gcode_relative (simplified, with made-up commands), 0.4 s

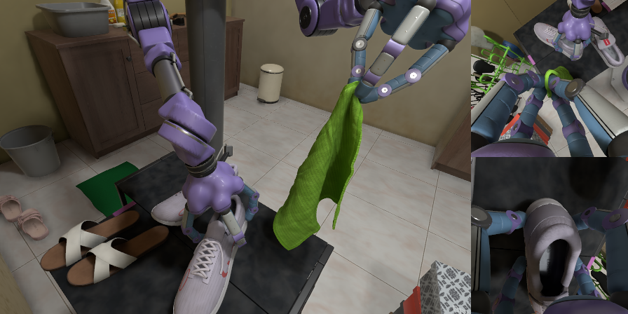R 685 -62 85, 10 29 -95, 98 15 15, 85, tips 0 -55 177, 51 2 177, 5 49 177, -64 -4 178. L 725 137 434, 16 -59 -79, -73 -61 31, 0, tips 0 6 180, 14 -6 179, 2 -13 181, -11 -2 182. Camera 1047 -163 572, -77 23 -60, 25 97 5

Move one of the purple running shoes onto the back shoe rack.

T1 G91 G1 X5.2 Y2.4 Z-34.6 A-0.1 B-0.2 C0.2 S69.6
T1 M100 (thumb) 1.0 0.0 0.0
T1 M100 (middle) -1.1 0.1 0.0
T1 M100 (ring) 1.0 1.3 0.0
T2 G91 G1 X0.0 Y-0.1 Z0.0
